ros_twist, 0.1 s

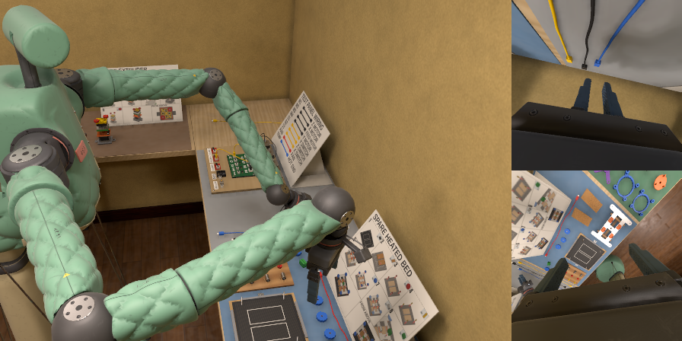R 729 -596 433, 0 0 -100, -65 -76 0, 110. L 958 57 66, 82 1 -57, -1 100 0, 22. Base. Camera 424 -1307 1246, 17 81 -56, 98 -19 2

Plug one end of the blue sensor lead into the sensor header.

right_twist: {linear: {x: 0.000, y: 0.000, z: 0.000}, angular: {x: 0.00, y: 0.00, z: 0.00}}
right_gripper: {position: 0.110}
left_twist: {linear: {x: 0.078, y: -0.002, z: -0.071}, angular: {x: 0.00, y: 0.00, z: -0.13}}
left_gripper: {position: 0.022}
cmd_vel: {linear: {x: 0.000, y: 0.000}, angular: {z: 0.00}}
